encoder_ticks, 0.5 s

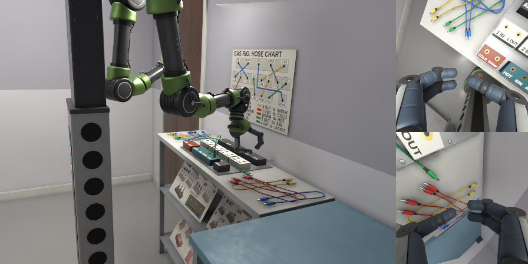R joints -24 6 88 -10 -112 44, 506 -141 965, 43 -45 -78, 83 -13 54, 18, tips 0 -18 129, 12 17 131, -12 16 131. L joints 25 -15 130 25 -104 99, 356 339 1062, 0 30 -95, 46 -85 -27, 16, tips 0 17 129, 12 -16 131, -12 -16 131. Torso joints 814. Base. Camera -215 -1117 1334, 41 88 -24, 91 -42 3
1775,2120,3051,1936,779,2548,18,0,-18,129,12,17,131,-12,16,131,2327,1876,3527,2332,861,3169,16,0,17,129,12,-16,131,-12,-16,131,814,0,0,2048

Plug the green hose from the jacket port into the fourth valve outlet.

1714,2314,2577,1915,832,2577,16,0,-17,129,12,16,131,-12,16,131,2328,1875,3528,2332,861,3169,16,0,17,129,12,-16,130,-12,-16,130,814,0,0,2048
